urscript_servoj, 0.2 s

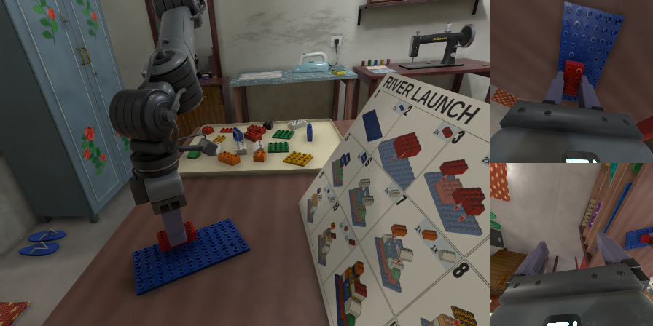R joints -22 4 -15 119 -15 -97 31, 280 -146 213, 0 0 -100, 0 100 0, 94. L joints 8 8 -20 66 -28 -69 -40, 413 161 47, -1 0 -100, 100 7 -1, 30. Torso joints 662. Base. Camera 809 172 351, -85 28 -45, 35 93 -9
servoj([-0.3888, 0.0764, -0.2669, 2.0835, -0.2696, -1.6929, 0.5435]) # right
rq_move(0) # right
servoj([0.1345, 0.1325, -0.3569, 1.1577, -0.4942, -1.2039, -0.6936]) # left
rq_move(173) # left
set_torso([0.662])
set_base([0.000, 0.000, 0.0000])

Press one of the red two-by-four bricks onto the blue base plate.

servoj([0.1343, 0.1334, -0.3586, 1.1546, -0.4916, -1.2000, -0.6932]) # left
rq_move(204) # left
set_base([0.000, 0.000, -0.0001])
